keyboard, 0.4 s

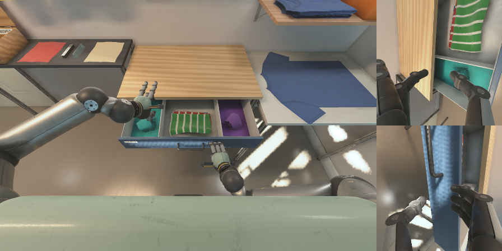R 131 694 286, -14 62 77, -1 -78 63, 49, tips 0 -36 145, 23 31 146, 0 31 146, -23 31 146. L -166 517 438, 19 70 69, 0 70 -71, 44, tips 0 31 145, 23 -102 129, 0 -30 146, -23 -103 129. Base. Head 0 57. Camera 1450, 0 84 54, 100 0 0

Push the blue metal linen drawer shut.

R> f25 w6 i1 x14 thumb 0 5 0 index 0 -5 0 middle 0 -5 0 ring 0 -5 0 L> a13 r10 s4 i2
